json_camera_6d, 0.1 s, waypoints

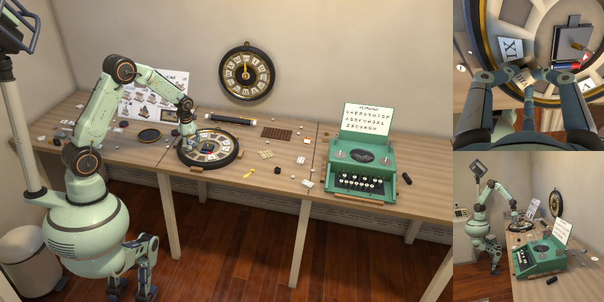R -181 -26 1751, 7 78 62, 65 43 -62, 29, tips 0 -26 147, 13 8 144, -22 14 147. Base. Camera 1858, -2 -80 -60
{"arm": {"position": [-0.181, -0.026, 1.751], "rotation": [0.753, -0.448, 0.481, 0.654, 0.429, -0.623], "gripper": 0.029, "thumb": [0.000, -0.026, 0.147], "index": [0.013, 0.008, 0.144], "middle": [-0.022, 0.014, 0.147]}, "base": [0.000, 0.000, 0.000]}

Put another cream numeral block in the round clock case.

{"arm": {"position": [-0.181, -0.024, 1.755], "rotation": [0.744, -0.413, 0.524, 0.668, 0.442, -0.599], "gripper": 0.014, "thumb": [0.000, -0.019, 0.145], "index": [0.014, 0.008, 0.145], "middle": [-0.017, 0.006, 0.144]}, "base": [0.000, 0.000, 0.000]}
